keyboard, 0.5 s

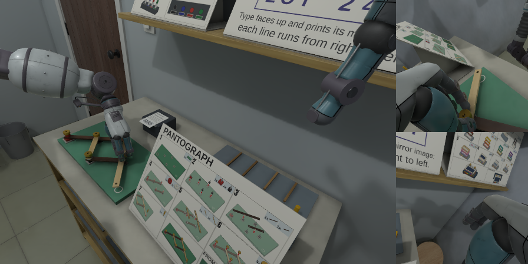R 192 87 175, 0 100 -1, 100 0 7, 119, tips 21 -14 152, 30 130 154, 6 130 155. L -253 543 607, 5 100 -7, -64 9 77, 12, tips 31 -42 153, 35 -79 156, 7 -69 152. Base. Camera 609, 3 58 81, 100 -6 0

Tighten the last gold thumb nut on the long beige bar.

L> z8 thumb 6 14 2 index 2 -12 2 middle -1 -5 0
